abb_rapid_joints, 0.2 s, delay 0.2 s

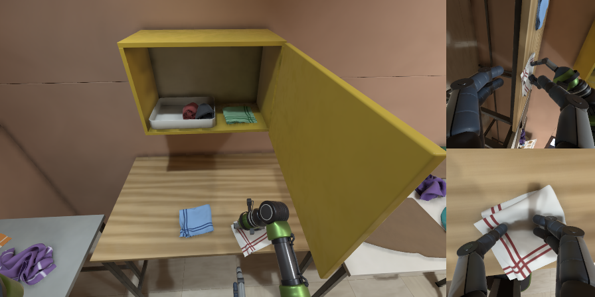R joints -15 8 102 34 -89 93, 553 -43 801, 33 -2 -94, 18 -98 8, 42, tips 0 -31 146, 12 28 147, -12 28 147. L joints -82 -12 88 69 97 103, 352 -13 802, 94 16 -31, 30 6 95, 56, tips 0 37 146, 12 -36 147, -12 -36 147. Torso joints 558. Base. Head 7 39. Camera 117 11 1575, 77 10 -63, 13 -99 0
T_ROB_R: MoveAbsJ [-15.4,8.2,102.2,33.7,-89.4,93.5], vmax, fine, tool0;
T_ROB_R: g_MoveTo 41.6;
T_ROB_R: Set_thumb [0.0,-30.7,145.7];
T_ROB_R: Set_index [11.5,27.8,146.7];
T_ROB_R: Set_middle [-11.5,28.2,146.7];
T_ROB_L: MoveAbsJ [-81.6,-12.4,87.8,68.9,96.9,103.1], vmax, fine, tool0;
T_ROB_L: g_MoveTo 56.3;
T_ROB_L: Set_thumb [0.0,37.3,145.6];
T_ROB_L: Set_index [11.5,-36.2,146.8];
T_ROB_L: Set_middle [-11.5,-36.0,146.8];
Set_torso [558.2];
Set_base [0.0,0.0,0.0];
Set_head [7.4,39.0];

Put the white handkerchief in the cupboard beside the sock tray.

T_ROB_R: MoveAbsJ [-16.1,8.6,101.6,33.3,-89.1,94.9], vmax, fine, tool0;
T_ROB_R: g_MoveTo 40.9;
T_ROB_R: Set_thumb [0.0,-30.2,146.1];
T_ROB_R: Set_index [11.5,27.9,146.6];
T_ROB_R: Set_middle [-11.5,28.0,147.0];
T_ROB_L: g_MoveTo 56.1;
T_ROB_L: Set_thumb [0.0,37.6,145.5];
T_ROB_L: Set_index [11.5,-36.4,146.7];
T_ROB_L: Set_middle [-11.5,-35.7,146.8];
Set_base [0.2,0.0,0.0];
